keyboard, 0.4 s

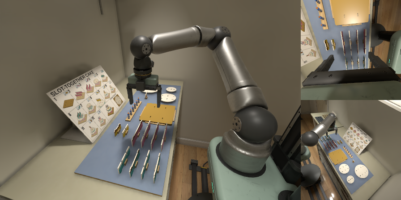R -34 306 506, 0 100 0, 97 0 -26, 110. Base. Camera 518, -2 50 86, 100 3 0

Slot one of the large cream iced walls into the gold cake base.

> f42
